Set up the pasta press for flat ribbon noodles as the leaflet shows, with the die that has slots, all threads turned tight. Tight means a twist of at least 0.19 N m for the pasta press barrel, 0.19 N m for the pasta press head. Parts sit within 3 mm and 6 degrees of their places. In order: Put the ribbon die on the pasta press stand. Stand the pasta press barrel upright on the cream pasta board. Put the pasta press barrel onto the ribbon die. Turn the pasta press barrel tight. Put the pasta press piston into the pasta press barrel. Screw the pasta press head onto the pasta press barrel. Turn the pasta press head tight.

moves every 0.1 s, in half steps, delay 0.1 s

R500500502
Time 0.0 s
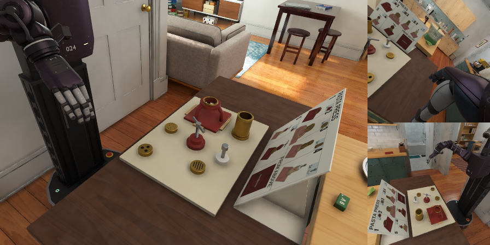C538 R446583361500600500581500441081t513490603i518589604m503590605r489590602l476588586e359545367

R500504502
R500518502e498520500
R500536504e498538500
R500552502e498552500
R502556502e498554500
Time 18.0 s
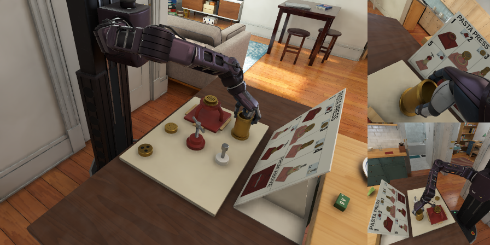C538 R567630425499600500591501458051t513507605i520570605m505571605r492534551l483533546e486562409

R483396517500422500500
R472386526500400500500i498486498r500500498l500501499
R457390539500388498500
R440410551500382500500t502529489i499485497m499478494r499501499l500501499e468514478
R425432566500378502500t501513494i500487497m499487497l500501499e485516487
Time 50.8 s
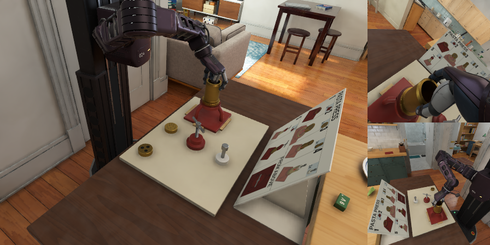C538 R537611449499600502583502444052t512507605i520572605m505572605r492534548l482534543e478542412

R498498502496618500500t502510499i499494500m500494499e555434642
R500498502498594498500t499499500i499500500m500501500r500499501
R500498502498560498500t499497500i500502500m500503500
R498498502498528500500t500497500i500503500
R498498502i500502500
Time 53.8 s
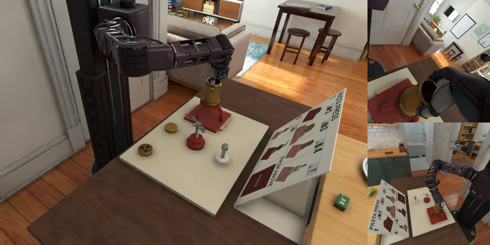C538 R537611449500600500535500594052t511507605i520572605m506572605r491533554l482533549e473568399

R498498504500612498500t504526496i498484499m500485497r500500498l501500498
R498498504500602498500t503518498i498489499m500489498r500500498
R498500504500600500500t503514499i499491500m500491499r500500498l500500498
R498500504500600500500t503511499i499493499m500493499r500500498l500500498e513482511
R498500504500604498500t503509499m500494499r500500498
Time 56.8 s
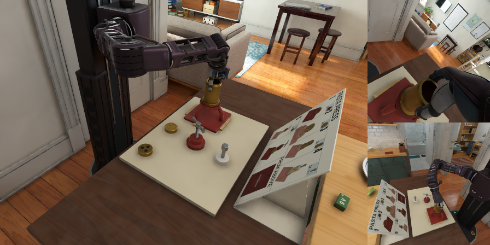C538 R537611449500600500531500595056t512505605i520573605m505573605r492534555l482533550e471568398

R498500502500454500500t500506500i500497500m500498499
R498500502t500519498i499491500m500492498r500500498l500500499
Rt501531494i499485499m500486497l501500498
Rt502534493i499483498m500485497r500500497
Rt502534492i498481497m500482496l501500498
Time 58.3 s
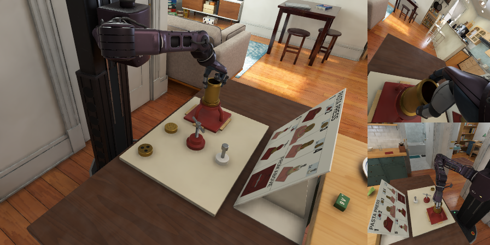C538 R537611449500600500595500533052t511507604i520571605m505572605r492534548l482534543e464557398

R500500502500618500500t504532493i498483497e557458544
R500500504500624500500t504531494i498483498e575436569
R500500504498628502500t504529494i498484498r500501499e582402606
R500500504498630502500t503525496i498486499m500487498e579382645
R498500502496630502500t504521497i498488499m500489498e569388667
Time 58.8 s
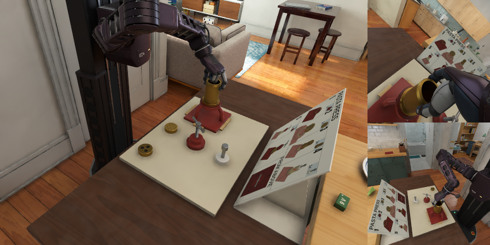C538 R537611449500600501579501439051t511508605i521571605m505571605r491535547l482535543e477543411

R498500500496622500500t505518498i498490499m499490498r500501500e557434640
R498500500498600500500t508515499i498491500m499491499
R496500500500568500500t510514499i497492499m499492499
R498498502500534500500t514514500m499491499
Rt513518498i497490499m499491498
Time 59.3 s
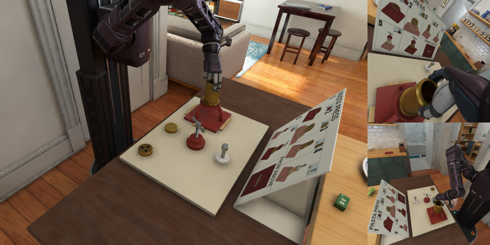C538 R537611449501600500511500401051t507507604i521571605m506571605r492536547l482535543e489529437

Rt513526496i498487499m499488498
Rt512528495i498486499
Rt510523497i498488499m500490498
Rt504508500i499495500m500496500
Rt500498500i500501500m500501500
Rt500496500i500503500m500503500
Rt501495500i500505500m500505500
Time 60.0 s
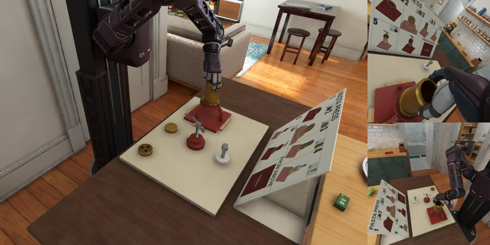C538 R537611449500600500509500400054t508506604i521572605m505572606r492536547l482535543e490530438

Rt503494500i499506500m500506500r500500502l500499503
Rt503497500i499504500r500498505
R498498502m500502500r500499503l501498503
Rt502500500r500499505l501499504
Rr500499504
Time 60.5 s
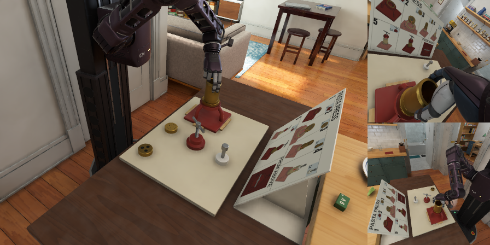C538 R537611449500600500509500400065t511501604i520578605m505578606r492535551l482533546e490530438

R500496502t501500500
R500484502l500500501e493484515
R500468502t500506500i500495500m500496500r500500501l500500501e482468523
R498440500500494500500t500513500i500488500m500488500e465460517
R500418494500486500500t500513500i500488500m500488500e450460498
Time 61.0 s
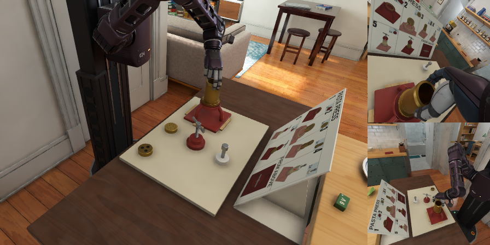C538 R537607449500600500509500400059t512504604i520575605m505576606r492534555l482533550e489527440

R501426466500474500500t500501500i500493500e442468474
R507454433500466500500t501507500i500497500m500497499e444486450
R511492403500464500500t500502500i500497500m500496500e452510427
R514518387500464500500t500504500i500497500e459530413
R513532379498464500500t500506499i500496499m500496499e461550401
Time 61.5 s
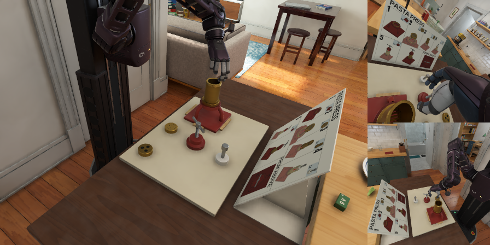C538 R539596435500600501532500405037t513514604i520564605m505564605r492534555l482533550e476522433

R511536379498464500500t501518496i499490498m500491497r500500498l500500498e458572391
R511536381498466500500t500501500i500500501m500501500r500500501l500501500e453592387
R513536381500466498500t500495501i500503501r500500501l500500501e452602395
R513542383500466498500l500500501e453606411
R512550387498464498500e456610425
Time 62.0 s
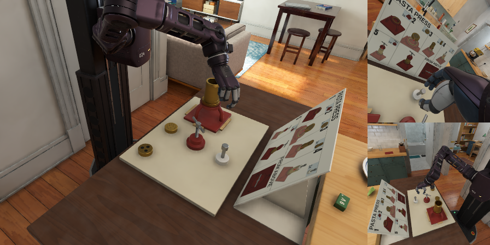C538 R542604406500600501559501419031t513519604i520562606m505562605r492534556l482533550e467539408

R507568409498464498500e466608442
R505582437498466498500e475600458
R504574468500474498500e486572475
R501554488500482498500e491544487
R500528500
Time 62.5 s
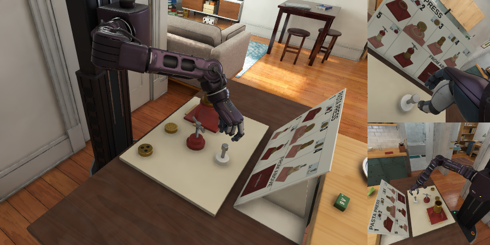C538 R544621388500600500578500437034t513516604i520563605m505563605r492534556l482533550e460562395

R498510502500496500500
hold
hold
hold
R500518504
R500534504t500506500i500495500m500495500
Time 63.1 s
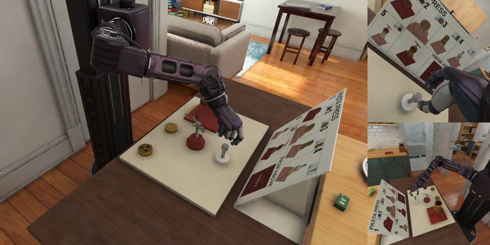C538 R544623388500600500580500440034t513516604i520563605m505563605r492534556l482533550e459565394

R500540504
R500532502i500494500m500495500
R500522502t500504500i500494500m500495500
R498514502t500504500i500494500m500495500
Rt500504500i500494500m500495500
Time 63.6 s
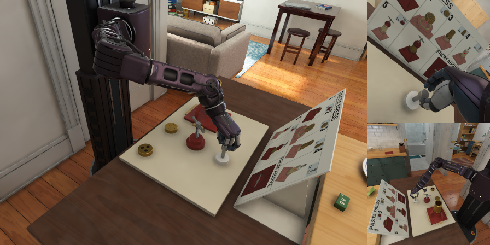C538 R544631388500600500580501439022t513522604i520556606m505557605r492534556l482533550e461568394

Rt500499500i500494500m500495500
R500500502t500503499i500497499m500499499
Rt501510497i499496498m500497498r500500498l500500499
Rt501517495i499494497m500495497l501500498
Rt501518494i499492497m500493497r500500497
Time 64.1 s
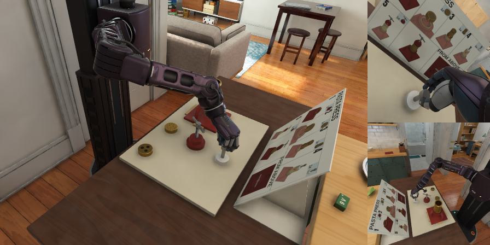C538 R544632388500600500580500440017t513523604i520552606m505553605r492534555l482533550e461568394

Rt501516495l501500498
R498494502r500500498l501500498
R498486504r500500498
R500470506500496500500t501511497i498494498m500496498r500500498l500500498
R501448508500492500500r500500498l500500498
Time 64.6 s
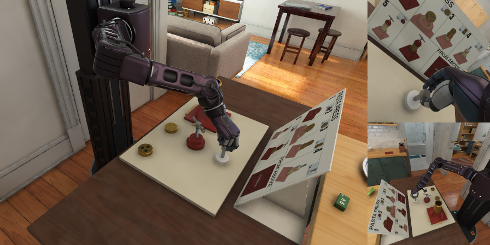C538 R544631388500600500580500439015t513525604i521552605m505553605r492534552l483533547e460568394

R497424516500486500500r500500498l500500498
R496402526500482500500t502513496m500495498r500500498e476464502
R493388545500476500500t502514496i499492498m500494498r500501498l500501499e478454506
R492388561498472500500t502516495i499491497m500493498l500501499e482456507
R490394581500472500500e487458509
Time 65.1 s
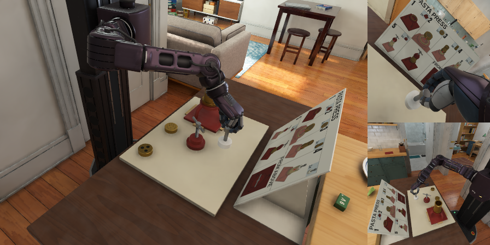C538 R544613393500600500586500450016t513525604i520552605m505553605r492534549l482533544e456561394

R489404597500472500500r499501499l500501499e493462511
R488418611500472500500e501460514
R487428621500472500500e509460517
R487436627500474502500e516458521
R486442631500474502500e522456526
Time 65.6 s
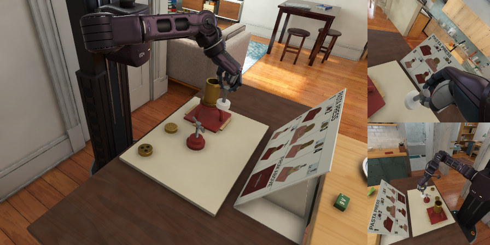C538 R541591415501600499596499471015t513525604i520552605m505553605r491535548l482535543e455551397

R487452625502474502500e524458528
R489464615502476500500
R489482595502478500500
R491500571500482500500
R495516546502486500500
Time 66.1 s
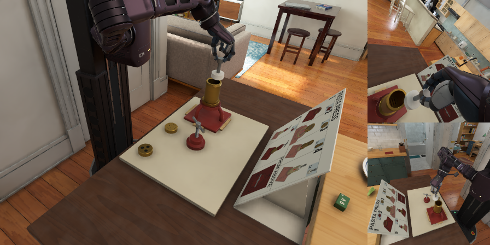C538 R538581443500600499600500491015t513525604i520552605m505553605r491535548l482535543e461542404

R498524526502492500500
R499522512500496500500
R498514506500498500500
R500506504
R500502502
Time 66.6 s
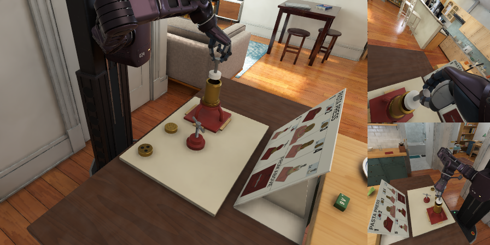C538 R537585449500600500600500498015t513525604i520552605m505553605r491535548l482535543e463543404

hold
hold
hold
R498502502
R498508502
R500512502500506500500
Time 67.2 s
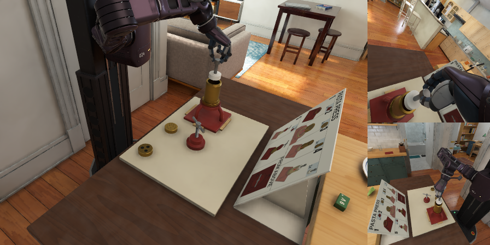C538 R537586449500600500600500498015t513525604i520552605m505553605r491535548l482535543e463543404

R500514502500514500500
R500512502500524500500e507486512
R498510502500534500500
R498506502498542500500e514468525
R498506504498544500500e514460533
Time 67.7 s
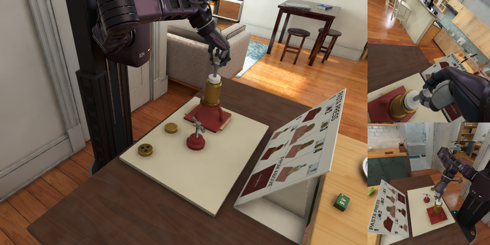C538 R537589449500600501598500480015t513525604i520552605m505553605r491535548l482535543e465542405

R500508502498540500500
R500512502500530500500
R498510502500518500500
hold
hold
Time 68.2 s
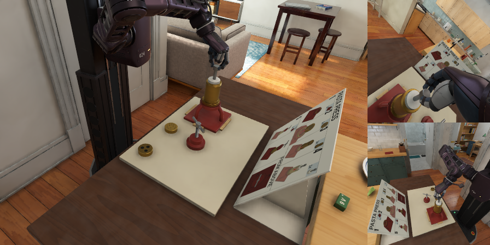C538 R537592449500600500590500456015t513525604i520552605m505553605r491535548l482535543e468536411

hold
hold
R500510502
R500524502e506504500
R500540504
R498550504
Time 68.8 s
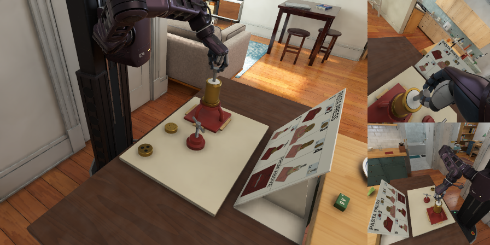C538 R537595449500600500590500456015t513525604i520552605m505553605r491535548l482535543e469537411

R498552504t503515495r500501499
R498546502
R500530504
R500516504
hold
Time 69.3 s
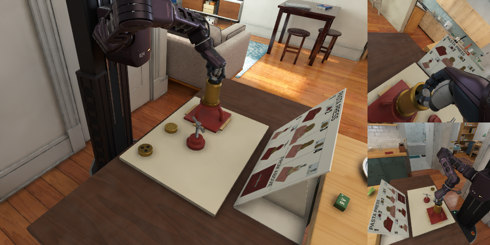C538 R537605449500600500590500456015t514525604i520552605m505553605r491536547l482535543e473541410

hold
R498498502
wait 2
Rt500508498i499496499m500496499
Rt499500500i500499500m500499500
Rt500498500i500502500m500502500
Rt500497500i500503500m500504500
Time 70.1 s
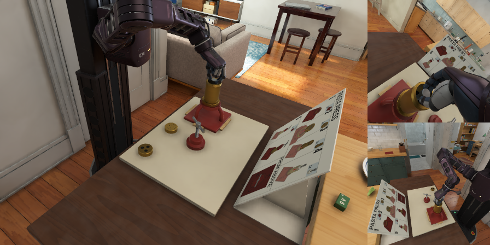C538 R537606449500600500590500456016t514524604i520553606m505553605r491536547l482535543e473541410

hold
Ri500502500
Rm500501500
Rt501498500
R498492502t501497500m500501500
R498478502500498500500
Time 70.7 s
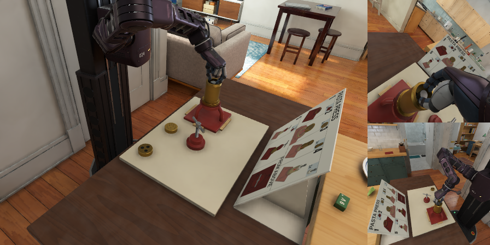C538 R537606449500600500590500456021t514522604i520556606m505556605r491536547l482535543e473541410

R498466496500492500500t499494500i500505500m500505500r500499503l500500502
R495460486500480500500t498497500l500499503e459494483
R485474465500466500500r500499506l501498503e437512463
R475498434500458500500r500499504l500499504
R467522408500452500500r500500503
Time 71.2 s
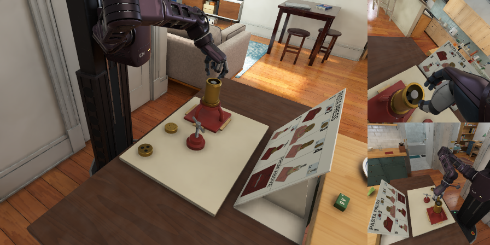C538 R535599445500600500596500470031t513517604i520561606m505561605r492535552l482533546e466540407

R462536395500450500500r500500502l500500503
R460538393500446500500
R460536393498446500500r500500501
R462540399498446500500r500500501
R467548412498448500500
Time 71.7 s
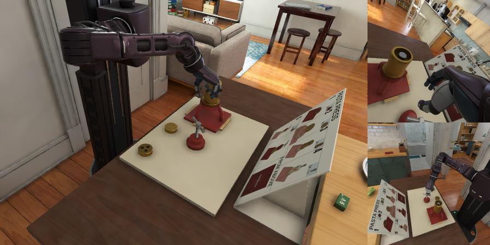C538 R526607419500600501599500513031t513517604i520561606m505561605r492534554l482533550e442560393

R477550436498454500500r500499501
R489544467498466500500
R497528490498480500500
R500514500
R500502502
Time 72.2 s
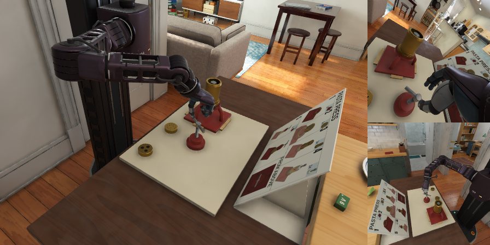C538 R522617407500600500591500540031t513517604i520561606m505561605r492534556l482533550e436569391

hold
hold
R500510504500502500500
R500522504500504500500t499504500i499494499m500495500
R500534502500504500500
R500538502500504500500t500504500i500495500m500495500
